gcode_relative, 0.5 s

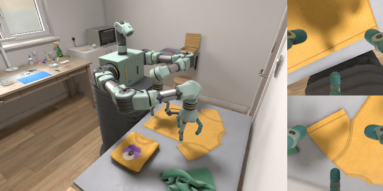R 587 -209 900, -1 0 -100, 0 100 0, 92, tips 0 -53 147, 47 27 147, -47 27 146. L 351 -86 877, 0 1 -100, 0 -100 -1, 91, tips 0 55 147, 46 -26 147, -46 -26 147. Base. Camera 789 -846 1483, -50 71 -50, 82 57 -2

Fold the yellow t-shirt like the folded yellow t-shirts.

T1 G91 G1 X24.4 Y-8.0 Z-31.4 A0.0 B0.0 C0.0 S71.3
T1 M100 (thumb) 0.0 5.5 0.0
T1 M100 (index) -4.2 -2.6 0.1
T1 M100 (middle) 6.2 -3.5 0.1
T2 G91 G1 X-14.0 Y-32.9 Z-18.9 A0.0 B0.0 C0.0 S70.3
T2 M100 (thumb) 0.0 -6.4 -0.1
T2 M100 (index) -8.1 4.4 0.0
T2 M100 (middle) 8.1 4.3 0.0
